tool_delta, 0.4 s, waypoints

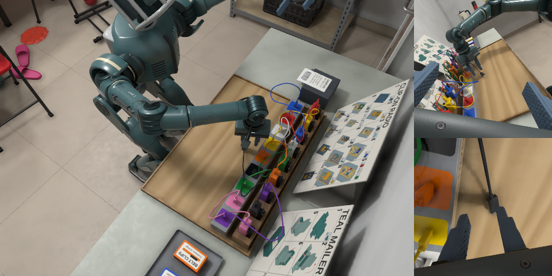R 150 1021 657, 2 100 8, -99 1 12, 35. L 301 777 1054, -58 19 -79, -56 61 56, 110. Base. Camera 1081, 0 84 55, 100 0 0

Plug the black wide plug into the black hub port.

R501510506500498500488 L500500500500500500500 B500500500
